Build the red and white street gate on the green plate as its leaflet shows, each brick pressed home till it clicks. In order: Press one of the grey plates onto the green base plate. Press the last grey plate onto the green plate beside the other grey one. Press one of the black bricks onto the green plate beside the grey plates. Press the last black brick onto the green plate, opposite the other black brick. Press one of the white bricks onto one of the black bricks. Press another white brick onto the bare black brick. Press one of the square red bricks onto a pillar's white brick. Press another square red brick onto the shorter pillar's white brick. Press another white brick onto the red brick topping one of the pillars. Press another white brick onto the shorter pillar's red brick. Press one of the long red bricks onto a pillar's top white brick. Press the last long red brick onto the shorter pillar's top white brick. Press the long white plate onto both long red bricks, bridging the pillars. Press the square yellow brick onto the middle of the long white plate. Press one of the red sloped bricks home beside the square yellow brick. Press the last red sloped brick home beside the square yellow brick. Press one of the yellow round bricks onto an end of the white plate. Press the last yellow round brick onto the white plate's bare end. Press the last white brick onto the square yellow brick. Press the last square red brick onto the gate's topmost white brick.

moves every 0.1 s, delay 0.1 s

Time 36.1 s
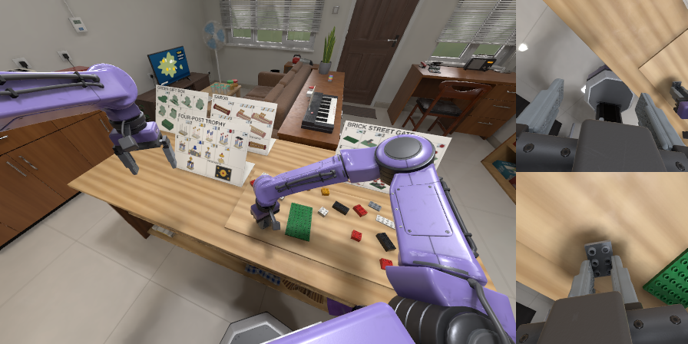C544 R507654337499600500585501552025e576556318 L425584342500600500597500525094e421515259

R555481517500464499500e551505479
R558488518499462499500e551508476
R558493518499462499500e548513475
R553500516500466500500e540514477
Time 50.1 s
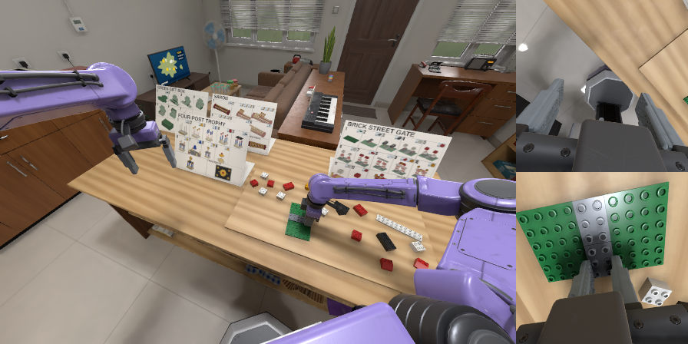C544 R552658341500600501529499596025e613567297 L425583342500600500597500525094e421514259

hold
hold
R499500500499500500520
hold
R500500500
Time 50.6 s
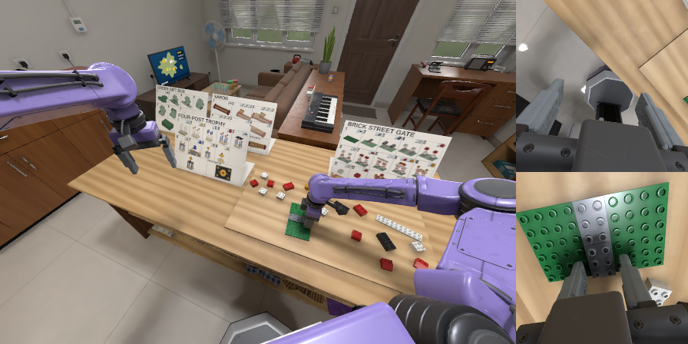C544 R551658341500600500529500596045e613567297 L425583342500600500597500525094e421514259

hold
R506494498500501500500
R516484495500503500500
R533476490500511500500
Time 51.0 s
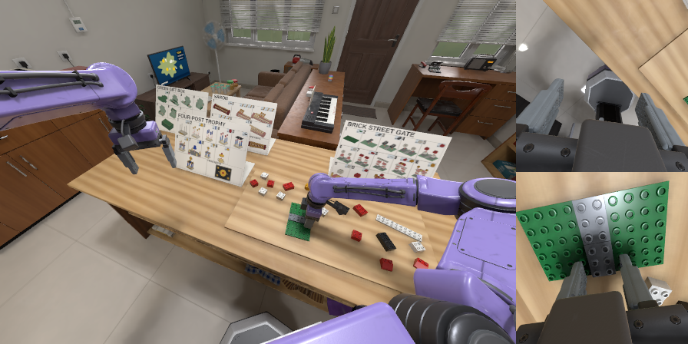C544 R552658341500600500530500596045e613567297 L425583342500600500597500525094e421514259

R553474484500522500500
R569477479500532500500
R579482476500539500500e537539414
R583487474500542500500
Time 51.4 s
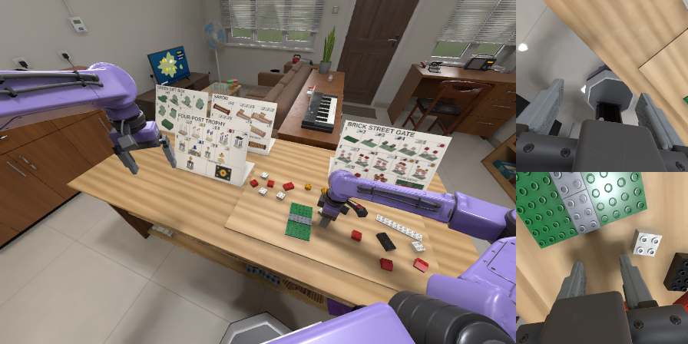C544 R568650337500600500550500586045e623571282 L425583342500600500597500525094e421515259

R585491474499543499500
R587493474499543499500
R587494473499543499500
R583496474499540499500
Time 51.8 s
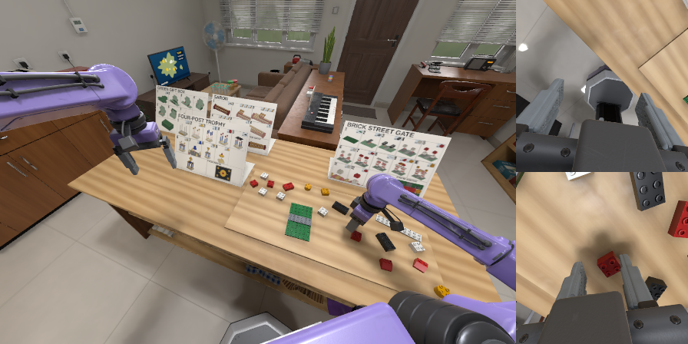C544 R593647330499600501583500556045e630584256 L425584342500600500597500525094e421515259

R574497476499536499500
R561498481499529499500
R547499485499520499500
R532499490499512499500
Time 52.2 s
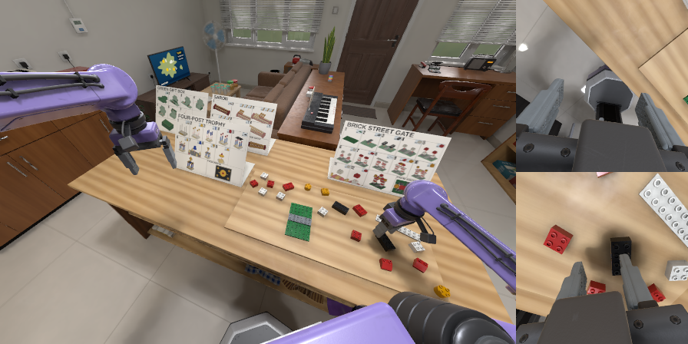C544 R615646323499600500598501522045e628588241 L425584342500600500597500525094e421515259

R518500494
hold
hold
hold
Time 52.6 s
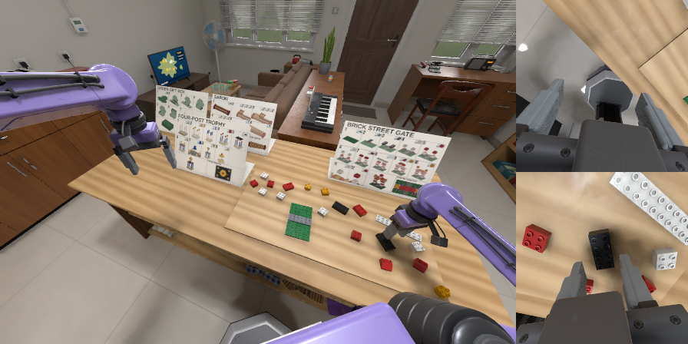C544 R621646321500600500599500515045e628589237 L425584342500600500597500525094e421515259

hold
R499517499
R499533499e498509500
R499541499e498510500
R499537499e498510500
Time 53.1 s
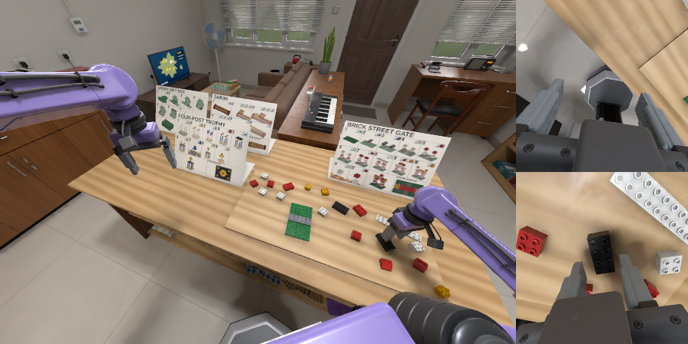C544 R622651321500600499599500515045e628589237 L425584342500600500597500525094e421515259

R499526499
R499517499
hold
R500504500
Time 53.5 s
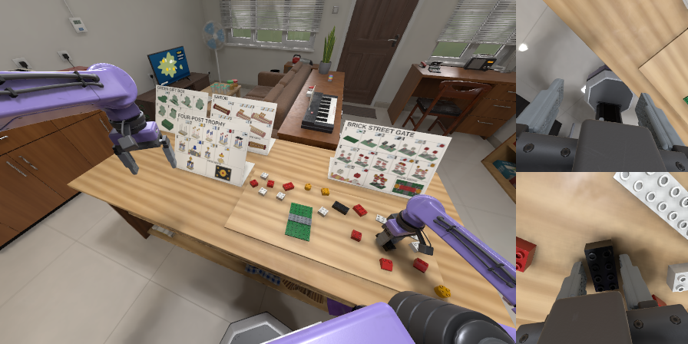C544 R621659320500600499599500515045e627591238 L425584342500600500597500525094e421515259

hold
hold
hold
R500500500500500500460
R500500500500500500460
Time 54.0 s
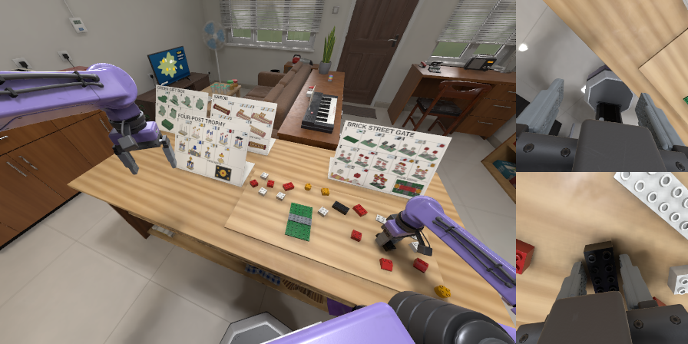C544 R621660320500600500599500515045e627592238 L425584342500600500597500525094e421515259

R500500500500500500460
hold
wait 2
R493487503500498500500
R483474508500495500500
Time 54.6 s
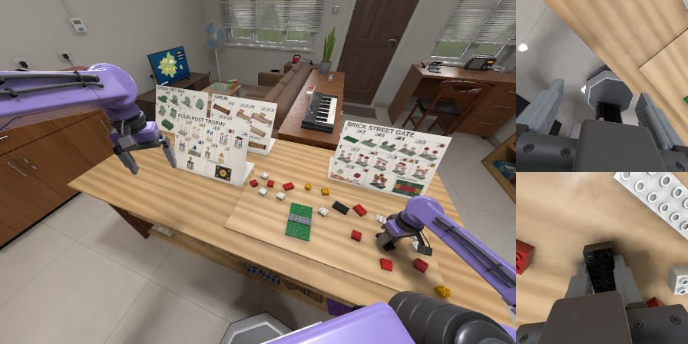C544 R621660320500600500599500515030e627592238 L425584342500600500597500525094e421515259

R464465517500486500500
R447465524500477500500
R433472531500470500500
R426479535500466500500
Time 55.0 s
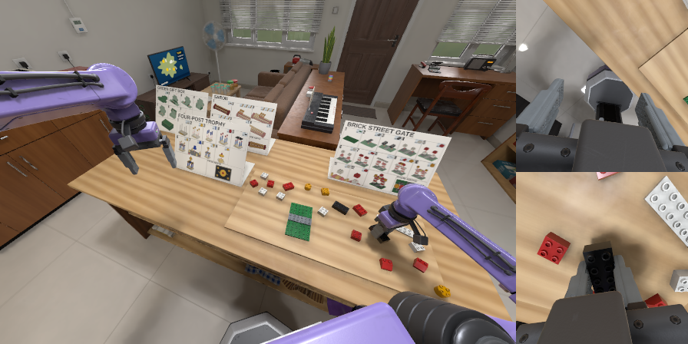C544 R610651326500600500595500530030e629588243 L425583342500600500597500525094e421515259

R423486536500465500500
R421491536500465500500
R421496536500465501500
R420499537500465501500
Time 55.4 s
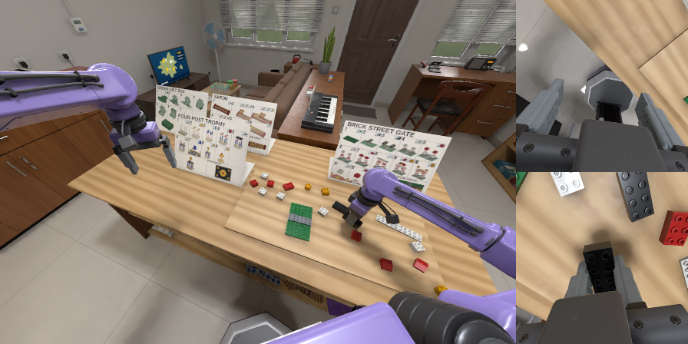C544 R587646337501600500578500562030e629580262 L425583342500600500597500525094e421514259

R421502537500465501500
R422506537501465501500
R429509533501468501500
R438511528501473501500
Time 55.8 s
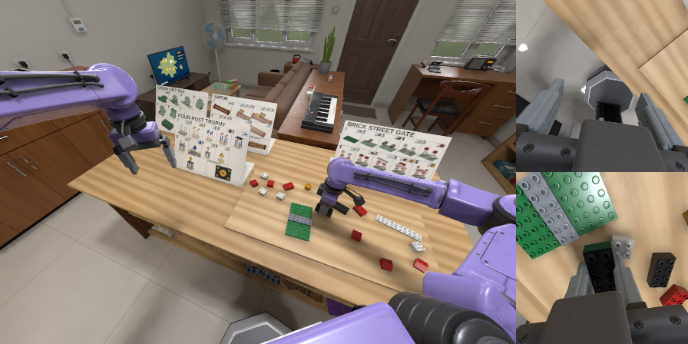C544 R563647348501600499550500587030e620568288 L425584342500600500597500525094e421514259

R453513521501481501500
R467513515501488501500
R481510509
hold
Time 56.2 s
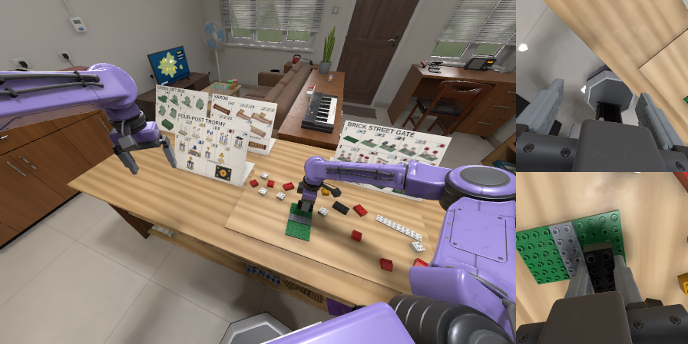C544 R548651354501600499531500595030e607564303 L425584342500600500597500525094e421514259

hold
R500501501
hold
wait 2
R500506500
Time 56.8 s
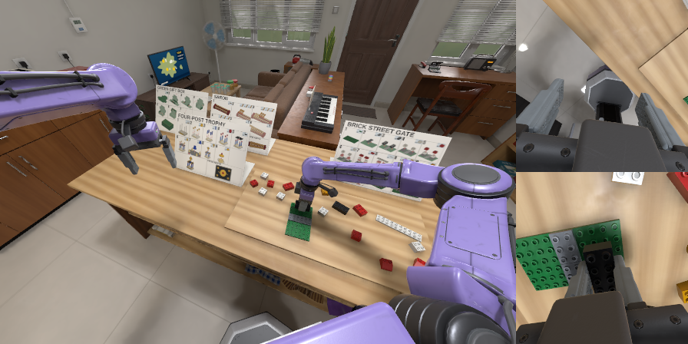C544 R547652355500600500530500595030e605564305 L425584342500600500597500525094e421514259

R500512500
R500517500
R500516500
R500513500
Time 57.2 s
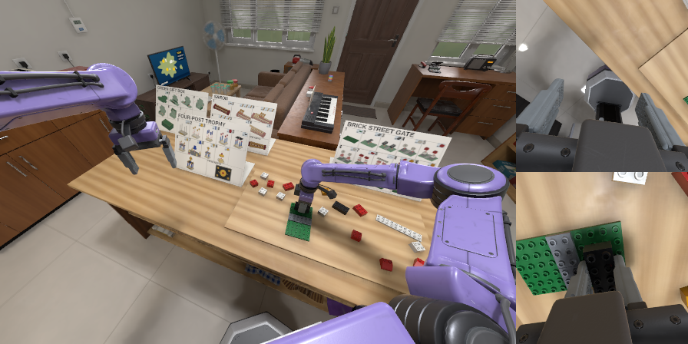C544 R547655355500600500530500595030e604565305 L425584342500600500597500525094e421515259

R500509500
hold
hold
hold
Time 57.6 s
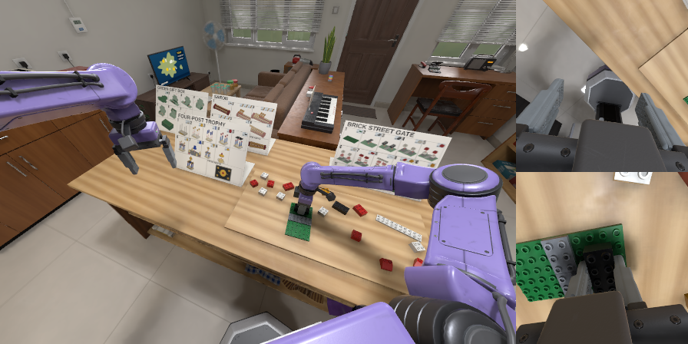C544 R547658355500600500530500595030e604566306 L425584342500600500597500525094e421515259

hold
R500507500
R500512500
R500516500
R500519500
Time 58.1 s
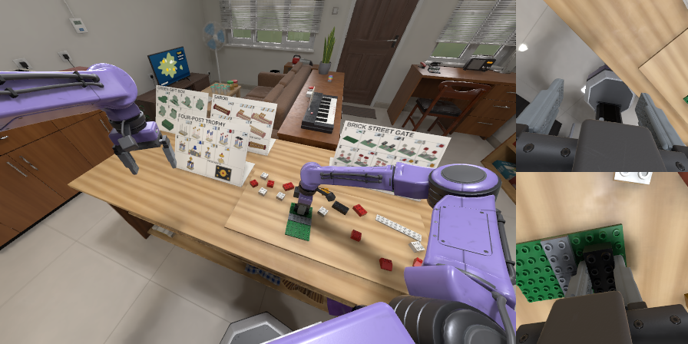C544 R547658356500600500530500595030e603566307 L425583342500600500597500525094e421515259

R500519500
hold
hold
R500515500
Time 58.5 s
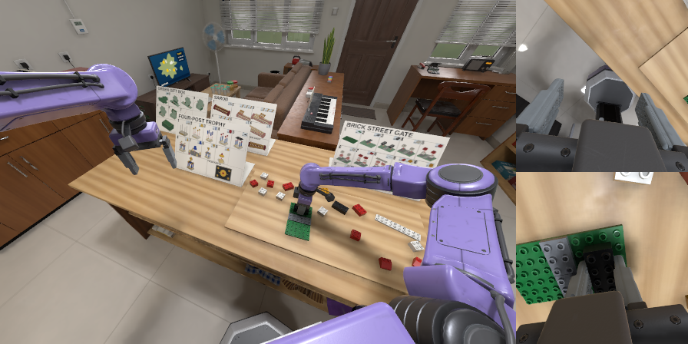C544 R547659357500600501530499595030e603566308 L425583342500600500597500525094e421515260

R501509500
R501502500
R500500500
R500500500
hold
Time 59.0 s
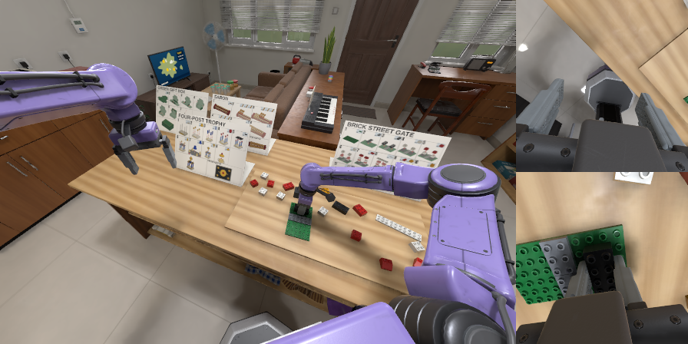C544 R547659356500600501530499595030e604566307 L425583342500600500597500525094e421515259

hold
hold
hold
R500500500500500500540
R500500500500500500540
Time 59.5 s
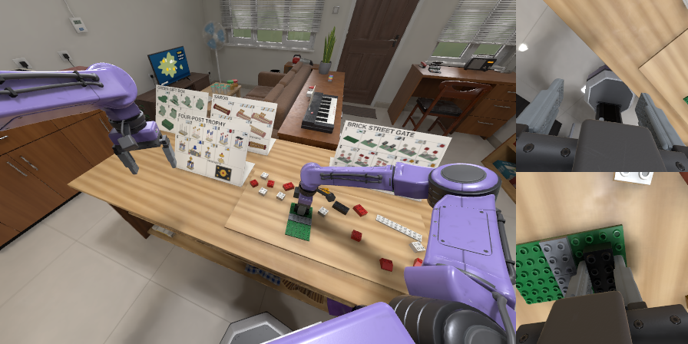C544 R547659355500600500530500595030e603565306 L425583342500600500597500525094e421514259

R500501500500500500540
R500501500499500500511
hold
hold
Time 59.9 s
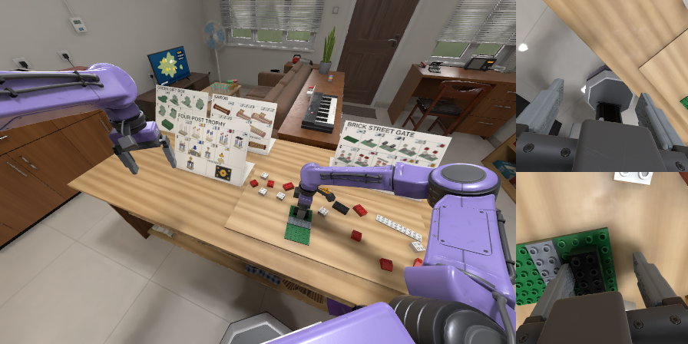C544 R547659355500600500530500595077e603565306 L425583342500600500597500525094e421514259

R502493500500501500500
R506481500500504500500
R512472500501512500500e514492487
R518470500500524500500e517493484
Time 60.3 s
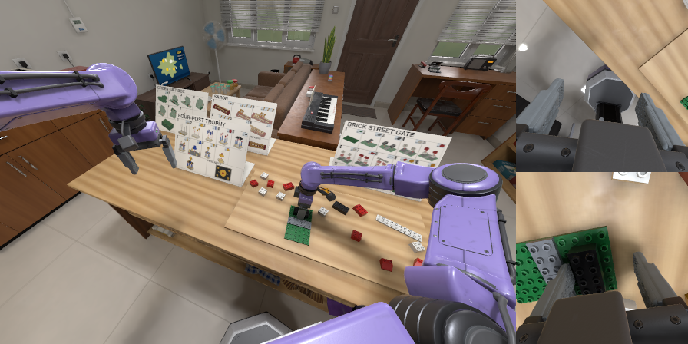C544 R548657355500600500531500595077e604565306 L425584341500600500597500525094e421515259

R524474501500535500500e518496483
R528480501500542500500
R530485502500545500500
R532488502500546499500
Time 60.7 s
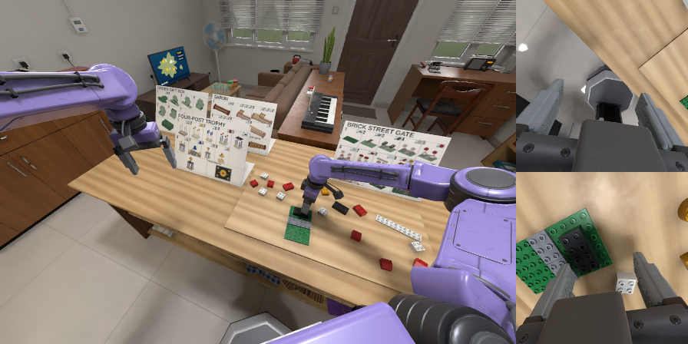C544 R554649356500600500558500582077e609563301 L425584342500600500597500525094e421515259

R533491502500546499500
R534493501499546500500
R535495501500546500500
R535497502500546500500e515507481
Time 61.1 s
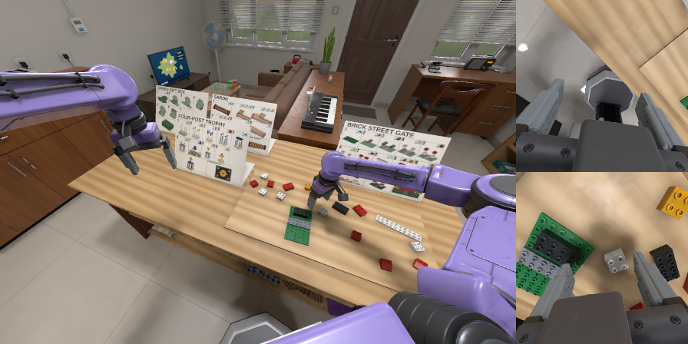C544 R564646356500600500590500544077e614563295 L425584342500600500597500525094e421515259

R535498502500546500500
R535499502500546500500
R534500501500546500500
R535501501500546499500
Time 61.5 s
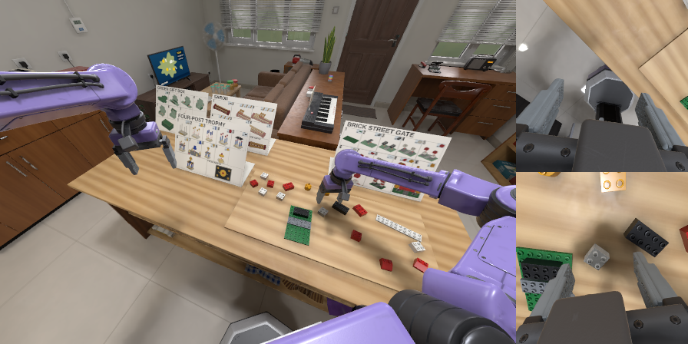C544 R575645357500600500600500496077e618565290 L425584342500600500597500525094e421515259

R533502501500544499500
R529502501500539500500
R525502501500531500500
R521502501500522500500
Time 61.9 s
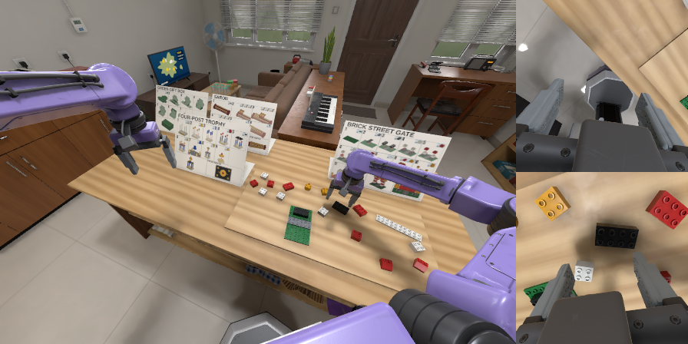C544 R585645357500600500587500451077e621566285 L425584342500600500597500525094e421515259

R516502501500514500500
hold
hold
hold
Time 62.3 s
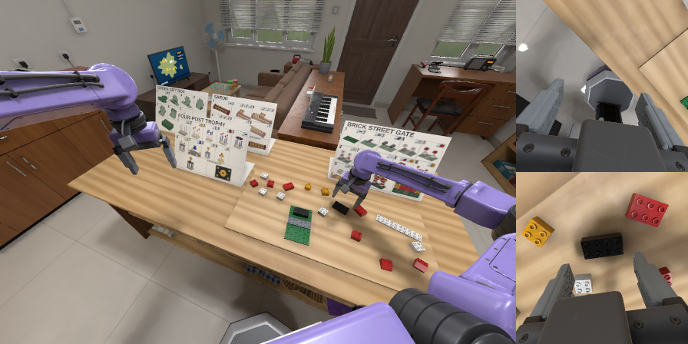C544 R591646358500600500575500434077e623568283 L425584342500600500597500525094e421515259

hold
R500517501500501500500
R500532503500502500500
R500541502
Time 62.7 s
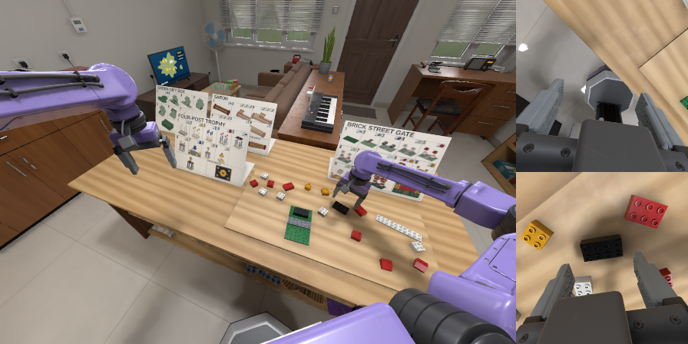C544 R591648358500600500575500433077e623568284 L425584342500600500597500525094e421515259

R500537502
R500527501
R500517500
R500509500
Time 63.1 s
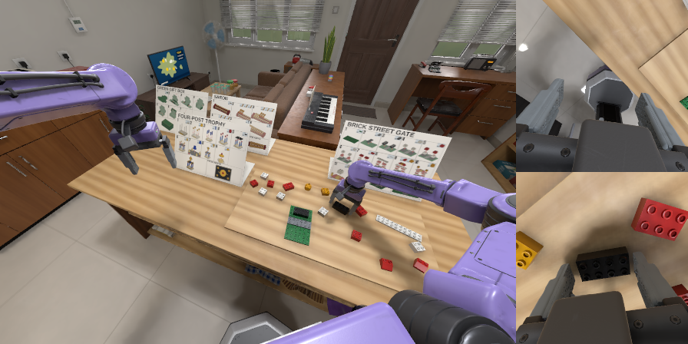C544 R591659358500600500574500432077e620567288 L425584341500600500597500525094e421514258

hold
hold
hold
hold
R500500500500500500460
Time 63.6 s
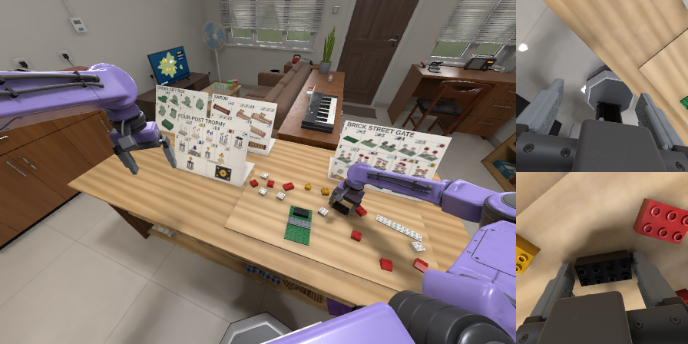C544 R591660359500600500574500432077e619567289 L425584342500600500597500525094e421515259

R500500500500500500460
R500500500500500500460
R500500500500500500490
R500500500500500500490
R500500499500500500490
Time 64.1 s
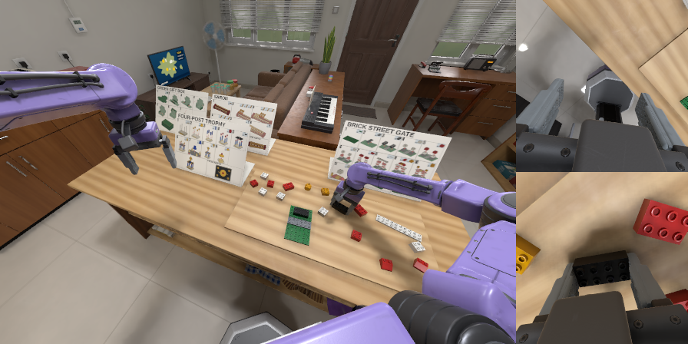C544 R591660359500600500574500432062e619567289 L425584342500600500597500525094e421515259

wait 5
R493485497500499499500e504502494
R485471493500497500500
R465461483500492500500
R448461473500487500500
